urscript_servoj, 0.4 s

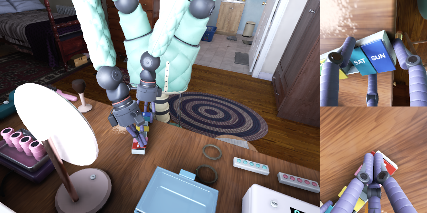R joints -3 54 18 86 29 12 80, 592 12 810, 21 44 -88, 95 -30 8, 2. L joints -19 24 68 78 98 -19 14, 419 -18 777, 21 -6 -98, -97 -11 -20, 60. Torso joints 265. Camera 999 111 1274, -80 -8 -59, -13 99 4
servoj([-0.0600, 0.9412, 0.3084, 1.4950, 0.5068, 0.2047, 1.3879]) # right
rq_move(250) # right
servoj([-0.3375, 0.4261, 1.1947, 1.3582, 1.7083, -0.3378, 0.2399]) # left
rq_move(104) # left
set_torso([0.265])

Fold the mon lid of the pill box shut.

servoj([-0.0576, 0.9874, 0.3392, 1.4361, 0.5662, 0.1887, 1.3258]) # right
rq_move(255) # right
servoj([-0.3364, 0.4224, 1.2093, 1.3418, 1.6921, -0.3411, 0.2534]) # left
rq_move(116) # left
